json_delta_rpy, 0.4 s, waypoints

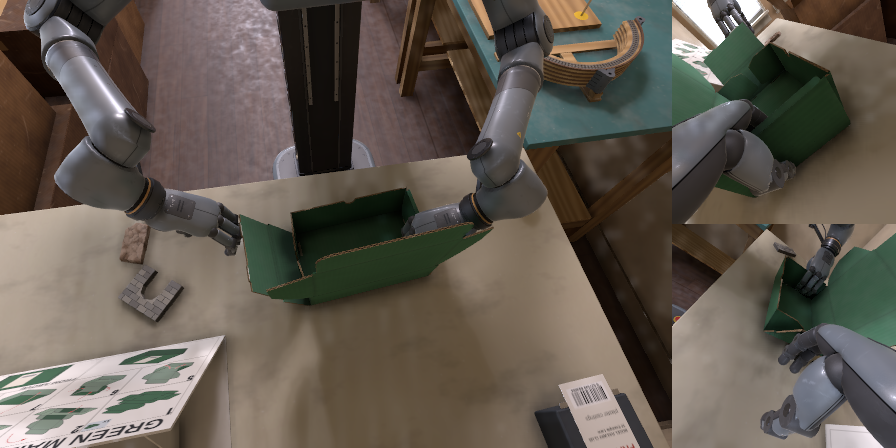R 482 -304 898, -2 -6 -100, 25 97 -6, 62, tips 17 7 123, 27 86 124, 6 86 124, -16 86 121. L 542 87 821, 0 -7 -100, 2 100 -7, 3, tips 16 -39 122, 25 -59 123, 6 -58 124, -13 -57 120. Base. Camera 827 -145 1520, -45 10 -89, 20 98 1

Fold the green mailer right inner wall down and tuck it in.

{"right": {"position": {"x": 2.4, "y": 38.2, "z": 45.1}, "rotation": {"roll": -8.1, "pitch": 1.6, "yaw": 1.2}, "thumb": {"thumb_x": 0.1, "thumb_y": 0.1, "thumb_z": 0.0}, "index": {"index_x": 0.0, "index_y": 0.2, "index_z": 0.0}, "middle": {"middle_x": 0.0, "middle_y": 0.7, "middle_z": 0.1}, "ring": {"ring_x": 0.0, "ring_y": 0.2, "ring_z": 0.0}}, "left": {"position": {"x": 0.2, "y": 0.2, "z": -1.3}, "rotation": {"roll": 0.0, "pitch": 0.0, "yaw": 0.1}, "grip": 0.00, "thumb": {"thumb_x": 6.3, "thumb_y": -28.3, "thumb_z": -14.1}, "index": {"index_x": -1.0, "index_y": 14.2, "index_z": -5.7}, "middle": {"middle_x": 0.0, "middle_y": 7.9, "middle_z": -3.7}, "ring": {"ring_x": -0.1, "ring_y": 4.3, "ring_z": -1.7}}}
